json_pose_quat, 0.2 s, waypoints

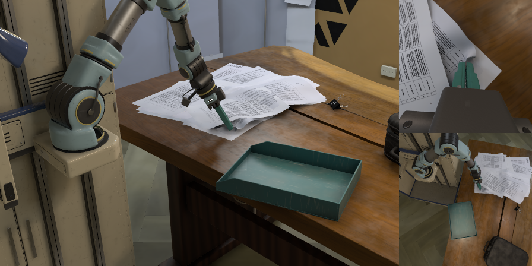R 700 -122 770, 36 -31 -88, -65 -76 0, 2. Camera -365 -1265 1520, 57 69 -44, 76 -65 -4
{"arm": {"position": [0.700, -0.122, 0.770], "rotation": [0.086, 0.908, -0.337, 0.232], "gripper": 0.002}}

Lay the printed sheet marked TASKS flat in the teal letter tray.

{"arm": {"position": [0.691, -0.132, 0.789], "rotation": [0.085, 0.908, -0.338, 0.231], "gripper": 0.005}}
